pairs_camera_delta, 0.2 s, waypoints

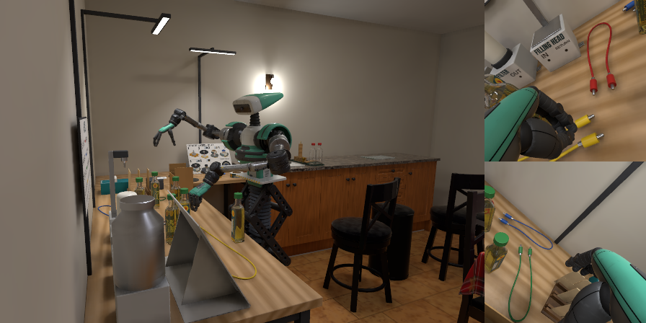R -486 -108 2004, -1 99 14, -87 6 -49, 96, tips 15 -12 123, 21 106 124, 4 106 125, -13 107 122, -28 104 102. L -234 234 1574, -8 98 17, 80 -4 60, 0, tips 15 -44 123, 23 -51 125, 6 -51 124, -10 -40 64, -21 -39 57. Base. Camera 547, 1 -99 -15

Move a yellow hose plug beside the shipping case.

R: position x=+0 y=+0 z=+0 rotation rx=+0.1 ry=-0.2 rz=-0.1 | L: position x=+0 y=+24 z=+14 rotation rx=+0.0 ry=-0.3 rz=+0.0 grip=+25 thumb thumb_x=+0 thumb_y=+20 thumb_z=+1 index index_x=+1 index_y=-18 index_z=+1 middle middle_x=+1 middle_y=-19 middle_z=+1 ring ring_x=+0 ring_y=+0 ring_z=+2 little little_x=+0 little_y=+0 little_z=+2
